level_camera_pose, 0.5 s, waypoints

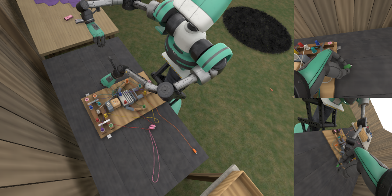R -233 704 749, -11 98 -17, 83 0 -56, 11, tips 22 31 124, 21 63 126, 5 50 120, -9 33 67, -20 34 60. L -216 905 587, -36 88 32, 67 0 74, 0, tips 22 -32 126, 21 -59 126, 6 -35 74, -9 -33 67, -20 -34 60. Base. Camera 928, 11 88 46, 99 -12 0
R442676437489598483583500444011t500500500i500500500m500500500r500500500l500500500 L446726397464588532567500574000t500500500i500500500m500500500r500500500l500500500 B500500500

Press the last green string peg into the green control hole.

Rl501500500 L443720420477587543587499549000t501499500i500501500r500500501l501500500
